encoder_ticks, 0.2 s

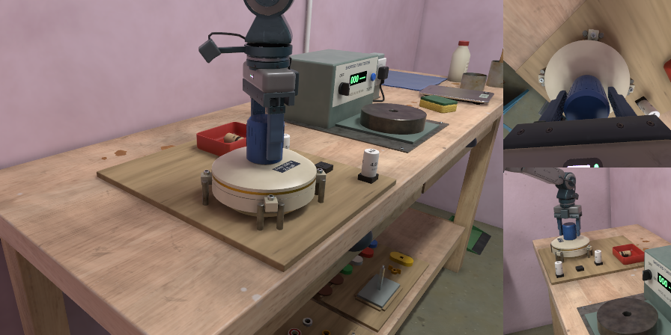R joints -9 37 8 79 -5 65 156, 631 141 111, -1 0 -100, 66 -75 -1, 70. Torso joints 496. Camera 392 718 334, 38 -84 -39, -91 -42 2
1949,2466,2140,2942,1990,2791,3824,70,496

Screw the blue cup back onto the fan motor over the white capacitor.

1988,2467,2201,2947,1950,2788,3550,70,496
